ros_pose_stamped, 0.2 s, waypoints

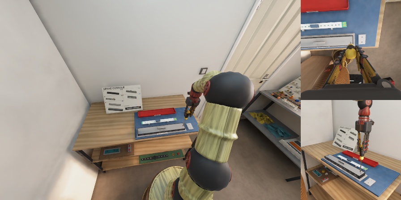R 447 -352 232, -1 1 -100, -25 -97 0, 30. Camera 53 156 901, 69 -28 -67, -38 -93 0
pose: {position: {x: 0.4472, y: -0.3516, z: 0.2325}, orientation: {x: -0.992, y: 0.128, z: 0.004, w: 0.003}}
gripper: {position: 0.0304}

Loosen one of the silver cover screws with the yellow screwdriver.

pose: {position: {x: 0.4513, y: -0.3541, z: 0.2285}, orientation: {x: -0.992, y: 0.126, z: 0.004, w: 0.001}}
gripper: {position: 0.0005}
